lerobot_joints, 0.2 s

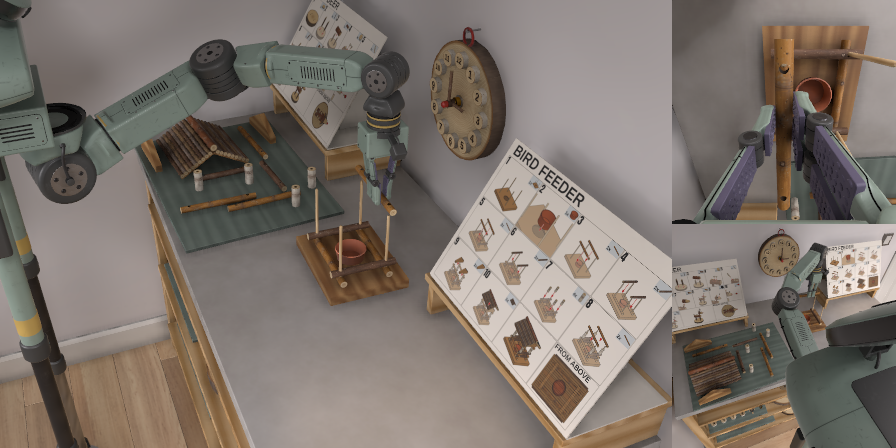R joints -11 113 93 63 68 97 39, 799 -239 193, 0 0 -100, -100 4 0, 14. Torso joints 603. Base. Camera 233 -1357 982, 32 76 -57, 92 -38 1
{"j1.pos": -10.6, "j2.pos": 112.7, "j3.pos": 93.1, "j4.pos": 63.1, "j5.pos": 68.4, "j6.pos": 97.2, "j7.pos": 39.1, "grip.pos": 12, "t1.pos": 603.3, "forward.pos": 0.0, "left.pos": 0.0, "turn_left.pos": 0.0}

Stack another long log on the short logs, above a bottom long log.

{"j1.pos": -10.6, "j2.pos": 111.8, "j3.pos": 93.6, "j4.pos": 63.3, "j5.pos": 68.8, "j6.pos": 96.7, "j7.pos": 39.0, "grip.pos": 7, "t1.pos": 603.3, "forward.pos": 0.0, "left.pos": 0.1, "turn_left.pos": 0.0}
